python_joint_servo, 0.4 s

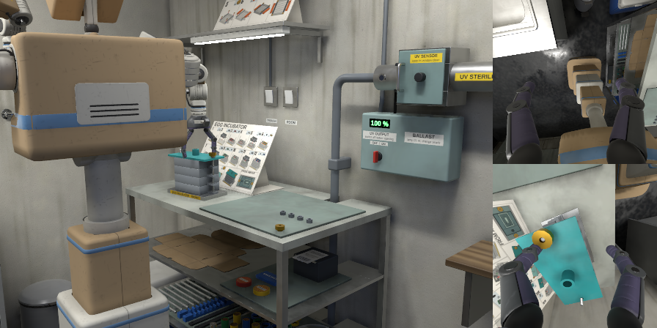R joints 110 -2 112 118 62 7 76, 301 -476 180, 0 0 -100, 17 99 0, 103, tips 0 -60 146, 0 59 147. L joints 142 1 -128 82 -62 55 -103, 432 124 398, 0 0 -100, -1 -100 0, 126, tips 0 75 146, 0 -74 147. Torso joints 636. Base. Camera -1263 430 458, 80 -58 -18, -59 -81 -1
right.servo_j([1.917, -0.039, 1.963, 2.054, 1.091, 0.116, 1.330])
right.gripper.move(0.103)
right.move_thumb(0.000, -0.060, 0.146)
right.move_index(0.000, 0.059, 0.147)
left.servo_j([2.473, 0.019, -2.238, 1.429, -1.075, 0.953, -1.802])
left.gripper.move(0.126)
left.move_thumb(0.000, 0.075, 0.146)
left.move_index(0.000, -0.074, 0.147)
torso.move(0.636)
base.move(0.000, 0.000, 0.000)

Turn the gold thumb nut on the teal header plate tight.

right.servo_j([1.928, -0.051, 1.958, 2.188, 1.080, 0.074, 1.234])
right.gripper.move(0.108)
right.move_thumb(0.000, -0.065, 0.145)
right.move_index(0.000, 0.060, 0.147)
left.servo_j([2.470, 0.019, -2.242, 1.425, -1.074, 0.955, -1.805])
base.move(0.000, 0.000, -0.001)
